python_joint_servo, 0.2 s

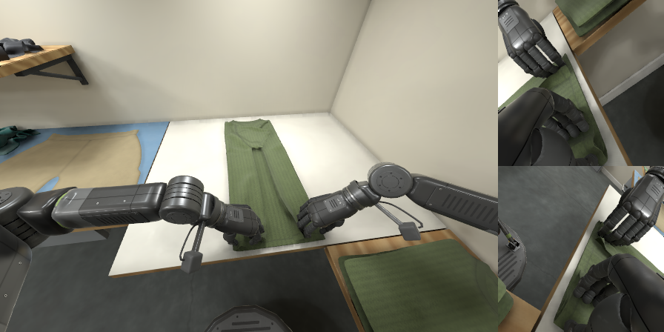R joints 88 73 -87 123 113 -59 -55, 351 -205 16, 1 3 -100, -10 100 3, 28, tips 15 24 124, 21 68 125, 4 68 125, -12 69 122, -27 72 109. L joints 85 38 -85 128 75 -55 5, 336 -3 17, 1 -2 -100, -9 100 -2, 29, tips 15 -24 124, 21 -68 125, 4 -69 125, -12 -70 121, -28 -72 109. Torso joints 187. Base. Head -3 35. Camera 157 -5 473, 71 -4 -70, -5 -100 1
right.servo_j([1.530, 1.278, -1.519, 2.149, 1.980, -1.038, -0.964])
right.gripper.move(0.028)
right.move_thumb(0.015, 0.024, 0.124)
right.move_index(0.021, 0.068, 0.125)
right.move_middle(0.004, 0.068, 0.125)
right.move_ring(-0.012, 0.069, 0.122)
right.move_little(-0.027, 0.072, 0.109)
left.servo_j([1.485, 0.661, -1.492, 2.235, 1.315, -0.967, 0.093])
left.gripper.move(0.029)
left.move_thumb(0.015, -0.024, 0.124)
left.move_index(0.021, -0.068, 0.125)
left.move_middle(0.004, -0.069, 0.125)
left.move_ring(-0.012, -0.070, 0.121)
left.move_little(-0.028, -0.072, 0.109)
torso.move(0.187)
base.move(0.000, 0.000, 0.000)
head.move(-0.052, 0.618)

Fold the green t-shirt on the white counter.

right.servo_j([1.531, 1.278, -1.520, 2.151, 1.974, -1.045, -0.960])
right.gripper.move(0.030)
right.move_index(0.021, 0.070, 0.125)
right.move_middle(0.003, 0.071, 0.126)
left.servo_j([1.484, 0.660, -1.494, 2.236, 1.314, -0.970, 0.094])
left.gripper.move(0.030)
left.move_thumb(0.015, -0.025, 0.124)
left.move_index(0.022, -0.070, 0.126)
left.move_middle(0.004, -0.069, 0.126)
base.move(0.000, 0.000, -0.001)
head.move(-0.051, 0.620)
